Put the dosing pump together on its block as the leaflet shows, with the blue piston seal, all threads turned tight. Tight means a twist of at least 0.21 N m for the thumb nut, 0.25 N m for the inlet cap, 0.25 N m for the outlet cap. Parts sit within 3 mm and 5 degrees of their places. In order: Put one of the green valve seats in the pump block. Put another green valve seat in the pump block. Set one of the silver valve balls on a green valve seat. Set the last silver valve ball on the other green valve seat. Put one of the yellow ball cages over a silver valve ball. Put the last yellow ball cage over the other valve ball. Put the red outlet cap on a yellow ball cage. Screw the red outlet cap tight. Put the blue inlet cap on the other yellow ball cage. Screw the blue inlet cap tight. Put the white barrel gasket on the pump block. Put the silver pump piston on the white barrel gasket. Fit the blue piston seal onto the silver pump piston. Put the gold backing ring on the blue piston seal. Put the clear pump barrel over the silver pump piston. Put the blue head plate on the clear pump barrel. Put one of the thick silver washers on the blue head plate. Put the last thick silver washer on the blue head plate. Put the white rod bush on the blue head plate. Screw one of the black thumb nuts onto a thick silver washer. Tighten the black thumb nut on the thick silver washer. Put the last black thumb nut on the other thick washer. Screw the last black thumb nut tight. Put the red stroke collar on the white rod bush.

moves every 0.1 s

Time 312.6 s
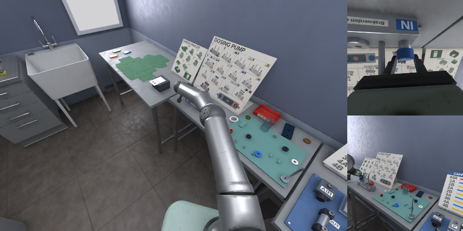C548 R536661460548562562421500561046e536601340

R485500494
R482500481
R489500481
R502500490
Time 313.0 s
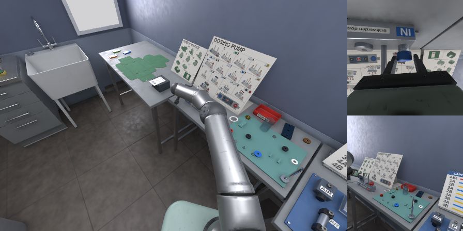C548 R532661455548561563421500561046e536594339

R514501506
R517501519
R510501519
R497500509
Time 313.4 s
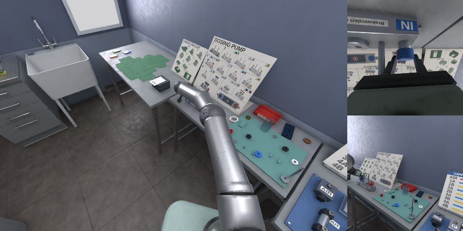C548 R536661460548562562421500561046e535601340

R485500493e499496499
R483499482
R489499482
R501500490
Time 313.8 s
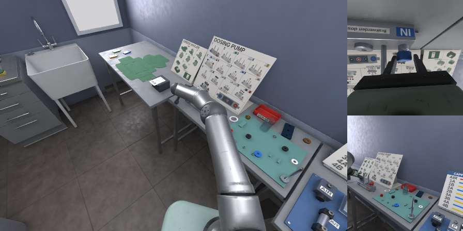C548 R532661455548561563421500561046e537595340

R514501506
R518501519
R510501518
R497500510
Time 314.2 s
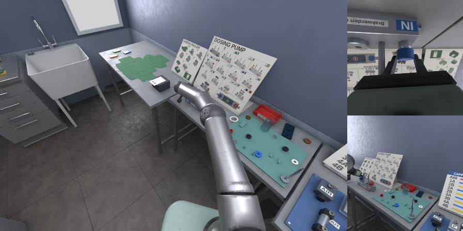C548 R536661460548562562421500561046e536601340

R485500494
R482500481
R489500481
R502500490
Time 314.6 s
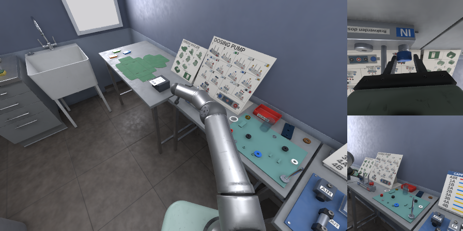C548 R532661455548561563421500561046e536595340

R514500506
R517501519
R510501519
R497500509
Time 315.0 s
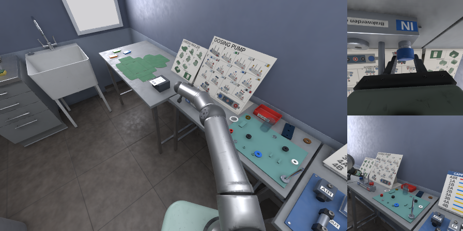C548 R536661459548562562421500561046e536601340

R485500493
R482499482e506477497
R489500482
R502500490
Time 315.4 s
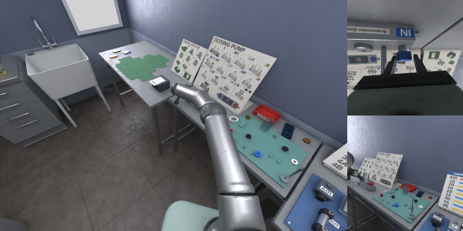C548 R531661455548562562421500561046e537595340

R514500506
R517500519
R510501518
R497501509
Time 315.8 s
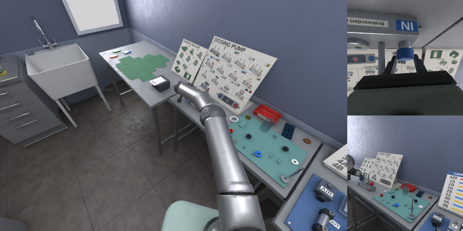C548 R536661460548562562421500561046e536601340

R485500494
R482499481
R489499482
R502500490
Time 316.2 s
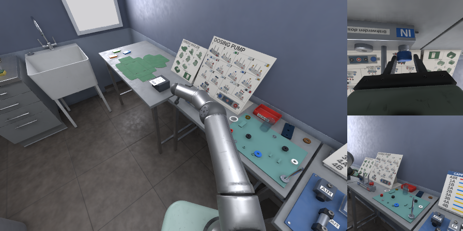C548 R532661455548561562421500561046e536595340

R514501506
R517500519
R510501518
R497500509
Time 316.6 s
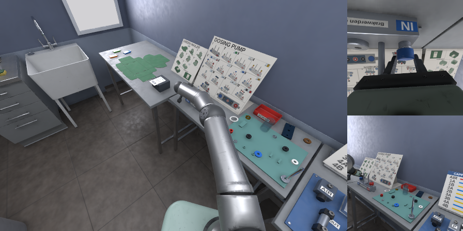C548 R536661460548562562421500561046e535601340

R485500493
R481500482e505477497
R485499485
hold
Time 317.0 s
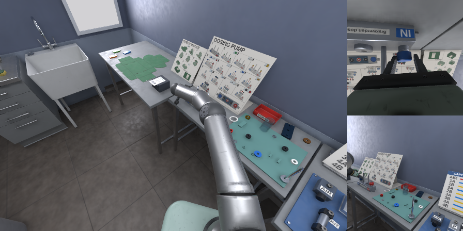C548 R532662455549561562421500561046e536596340

R495500500
hold
R496500499
R500500497
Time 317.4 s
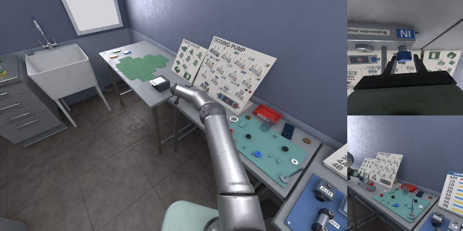C548 R531662455549562562421500562046e536596340

R506501496
R514500507
R517500519
R510500519
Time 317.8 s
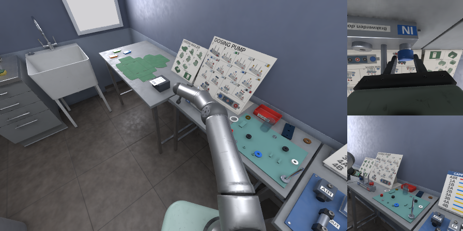C548 R536662458548562562421500561046e537598340

R497500509
R485500493
R482500481
R489500482
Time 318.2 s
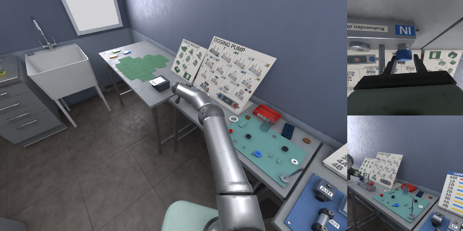C548 R532662456548562562421500561046e535597340

R502500490
R514501506
R517501519
R510501519
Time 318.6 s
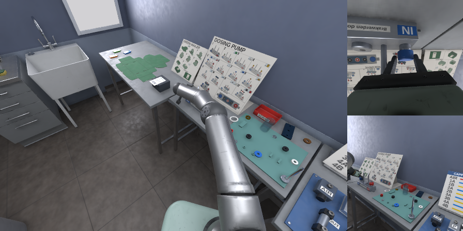C548 R536662458548562563421500561046e537598340

R497500509
R485500493
R482499481e506476498
R489499482
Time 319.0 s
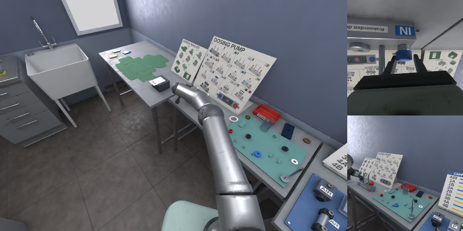C548 R533662458548562562421500561047e535598340

R502500491
R514500506
R517501519
R510501519
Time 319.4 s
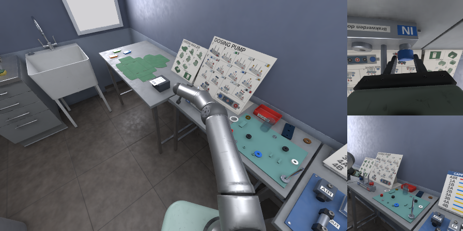C548 R536662458548562563421500561046e537599340

R497500509
R485499493
R482500481
R489500482
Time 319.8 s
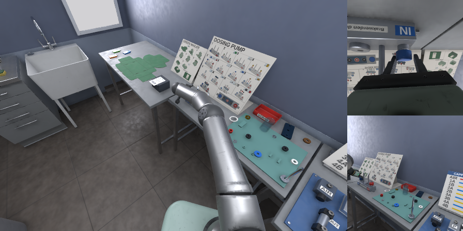C548 R532662457548562562421500561046e535598340

R502500490
R513500506
R517501519
R509501518
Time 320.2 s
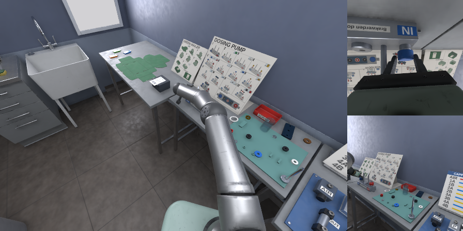C548 R535662457548562563421500561046e536598340

R497500509
R486500493
R482500481e506475497
R489500482
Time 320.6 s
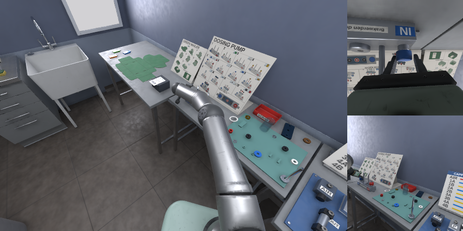C548 R532662456548562562421500561047e535598340

R502500491
R514500506
R517500518
R510500518
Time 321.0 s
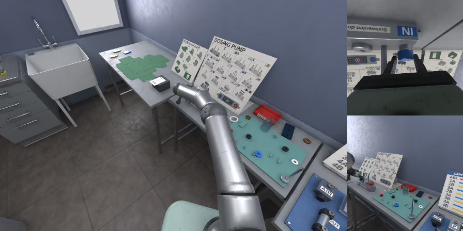C548 R536662458548562563421500561046e537599340

R497500510
R485500494
R482500482
R490500487
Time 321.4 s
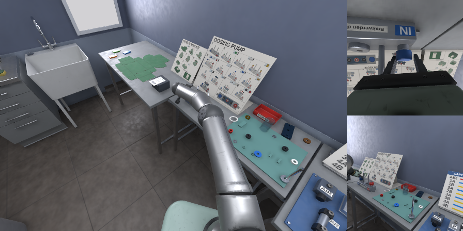C548 R533662458548562562421500561047e534598340

R502500499
hold
R502500501500500500503
hold
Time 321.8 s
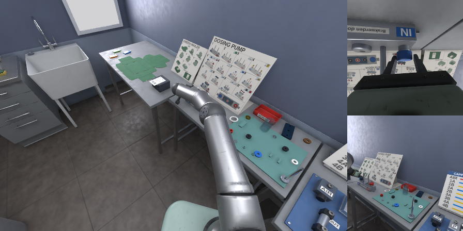C548 R533662457548562562421500561049e536597340

hold
hold
hold
R500500501500492500500
R500500501500485500500e524480497
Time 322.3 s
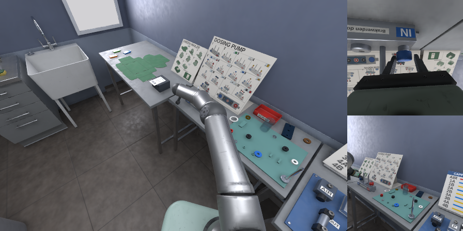C548 R533662457545561565418500557049e538595339

R501499500500482500500
R498500500500483500460
R499500500500490500460
R499500500500496501460
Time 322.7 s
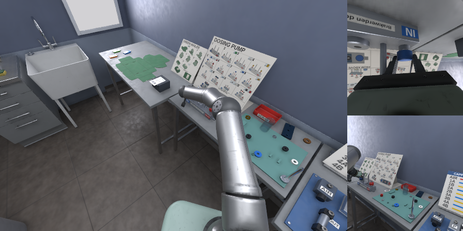C548 R533662457530561573407500538040e546588338

hold
R500500500500501501500
R500500500500508501500
R501500500500515501500
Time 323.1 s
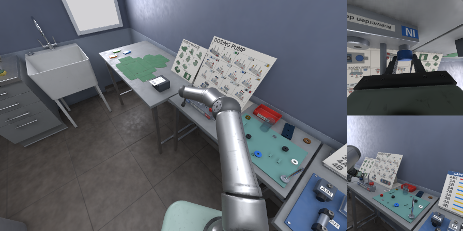C548 R533662457533561572409500541040e545589338

R501500500500518501500
R501500500500518500500
R500500500500512500500
R500500500500506500500
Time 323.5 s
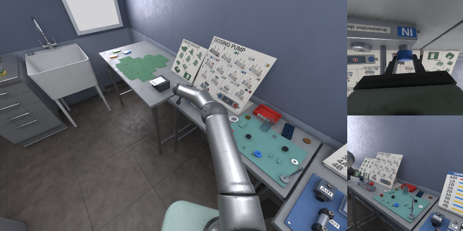C548 R533662457546562564419500558041e537596340

hold
hold
R500500500500503500510
R500500500500503500507
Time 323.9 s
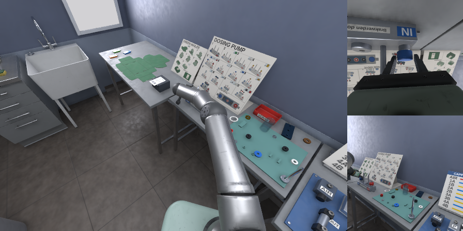C548 R534662457547562563420500560050e536596340

hold
hold
hold
hold
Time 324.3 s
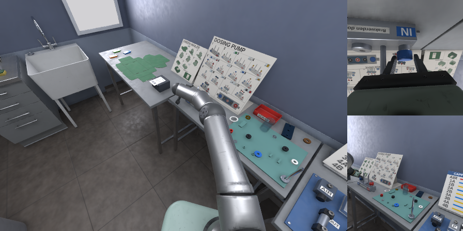C548 R533662457548562562421500561047e535597340

R499500500500492500500
R499500501500485500500
R501499500500482501500e527478496
R499501500500483500460
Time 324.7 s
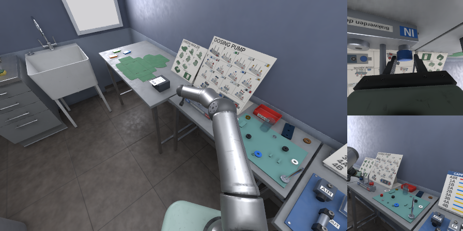C548 R533662457536562570411500545047e543590339

R499500500500490500460
R499500500500496500460
hold
R500500500500501500500
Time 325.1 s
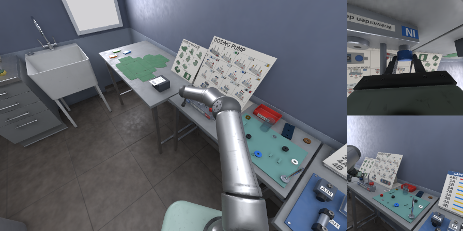C548 R533662457530561573407500538041e546588338

R500500500500511500500
R501500500500522500500
R501499499500526500500
R500499498500525501500
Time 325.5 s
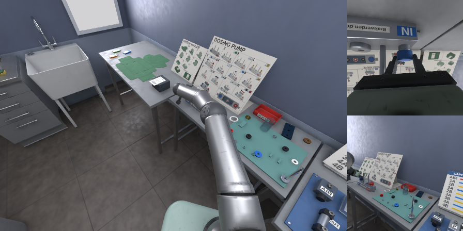C548 R534662457547562563419501559041e536596339

R499500497500519501500
hold
hold
R498500498501502500510
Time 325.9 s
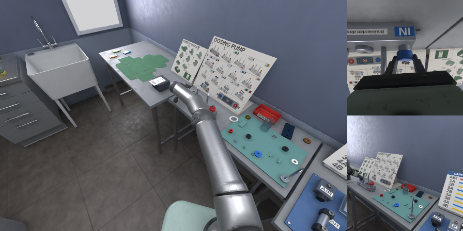C548 R534662457555562556429500570041e528606340

R498500498501502500507
hold
hold
hold
hold
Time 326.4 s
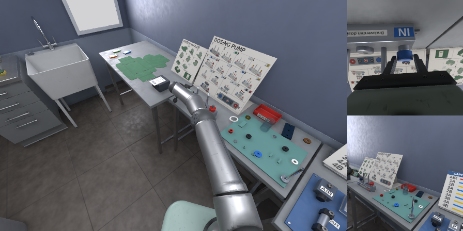C548 R534662456556561555430500571048e528606340

hold
hold
R500499501500490500500
R499500502500481500500e536461499
R501498501500477500500
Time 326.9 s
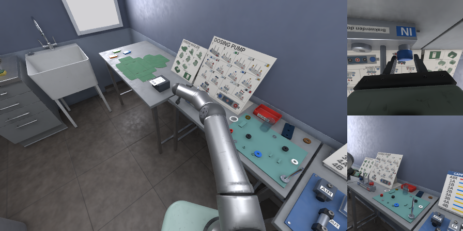C548 R533662457545561565418500557048e535597340

R498501501499474500460
R499500499499480500460
R499500500500491501460
R499500500500497500490
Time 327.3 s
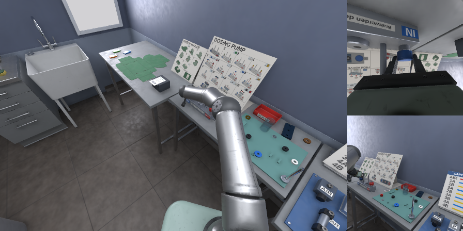C548 R533662457530561573407500538041e546588338

R499500500500499500490
R500500500500504500490
R500500500500512500500
R501500500500518500500
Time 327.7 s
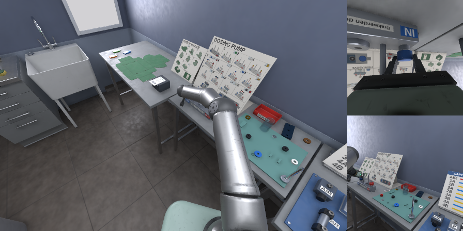C548 R533662457537561570412500547041e543590338

R501500499500520500500
R500500498500515501500
hold
hold
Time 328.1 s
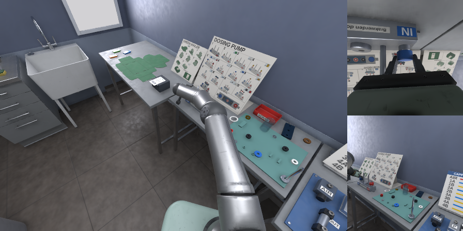C548 R534662457547562564419500559041e536596340

R499500498500503500510
R499500498500503500507
hold
hold
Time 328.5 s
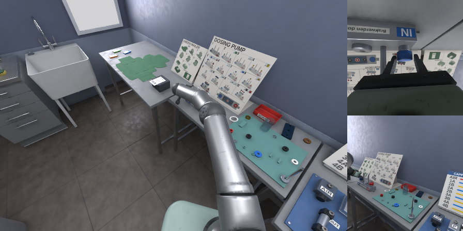C548 R533662457548562563420500561047e535597340

hold
hold
R500493500
R500485500
R500472500
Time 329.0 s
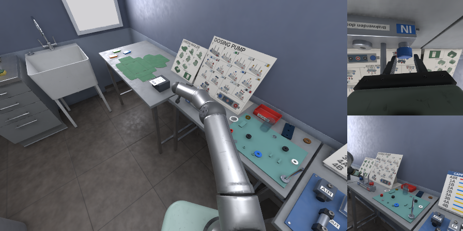C548 R533660456548562562421500561047e535595339

R500464501e506483496
R500465500
R501472500
R501475500
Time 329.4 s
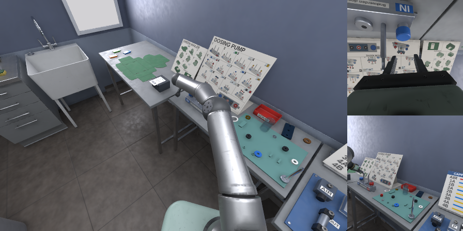C548 R533644457548562562421500561047e537588338

R502477499
R505475496
R510474492500501501500
R519477486498507503500
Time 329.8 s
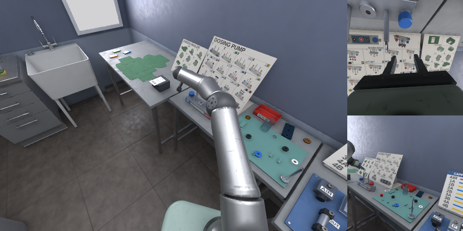C548 R536633455548562562421500562047e540580335

R527485480495513504522
R533495476493519506500
R536503473493524509500
R536510474493525510500
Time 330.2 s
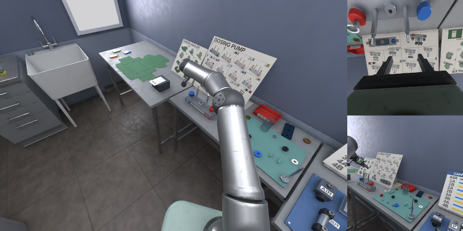C548 R550630444556572542441499581069e544577334

R533513476493526510500
R531515477495526511500
R530517478496526512500
R531517478497527512500
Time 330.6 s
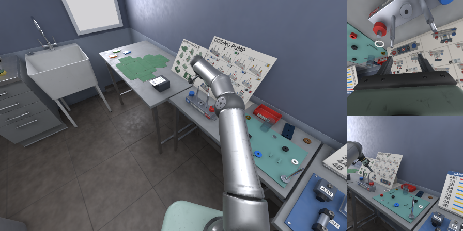C548 R564636434553584513477499597069e547585337

R529520479498527513500
R530521478500529514500
R533523476502530514500
R534526475504531514500e550497490
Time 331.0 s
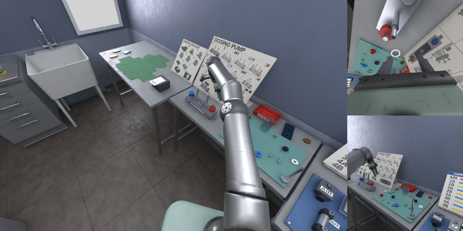C548 R578646424535593493522499598069e557591337

R535527475505532515500e557496483
R535530476507531514500
R534532476507529512500
R531534477507524509500
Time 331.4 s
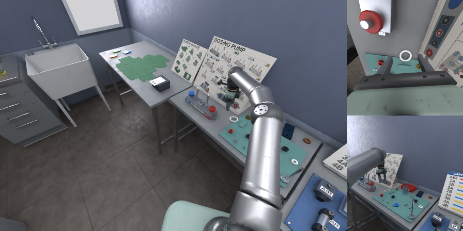C548 R593659413511599491564499576069e582588328

R527533480507519507500
R518529486504512504500
R509523494
R502514499500500500500
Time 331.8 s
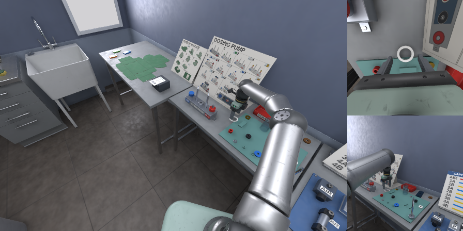C548 R601672407503600496578500563069e593589322

R502505499
R501501499
hold
hold
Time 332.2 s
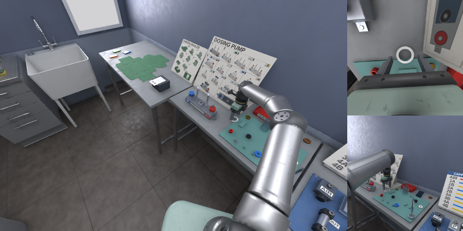C548 R602674406504600497578499563069e594590322

hold
R500505500
R500511500
R500512500
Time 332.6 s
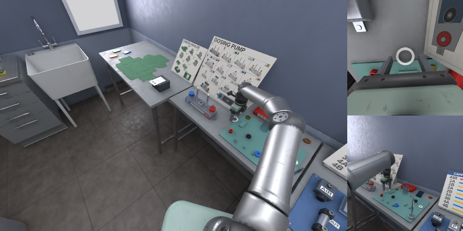C548 R602677406504600496578499563069e594591322

R500509500
R500505500
R500503500
R500502500
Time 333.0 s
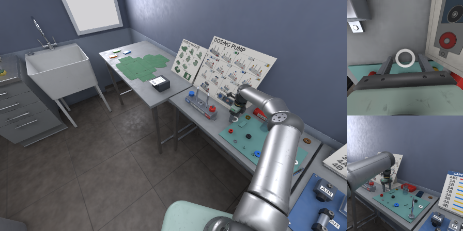C548 R602679406504600497578499563069e594592323

hold
R500500500500500500481
hold
hold
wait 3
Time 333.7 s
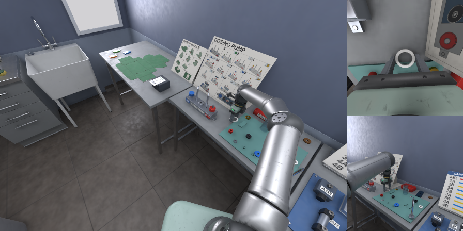C548 R602679406504600497578499563055e594592323

R500493500
R499485499
R495476493e506482490
R488469487
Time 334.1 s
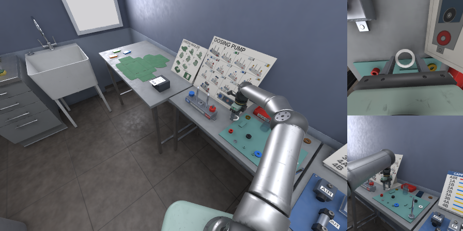C548 R601673405504600497578499563055e595588320

R476465486501501501500
R463465487502502502500
R455470492502502503500
R452473498502503503500
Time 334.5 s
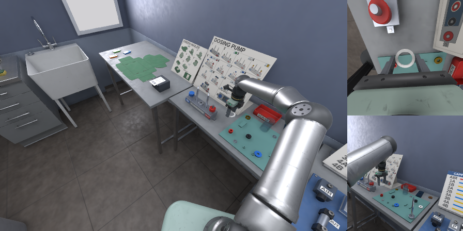C548 R586658400502600500579499561055e594572315

R449477504503504503500e486483500
R447480508504504503500
R448484512504503503500
R447487516504503504500
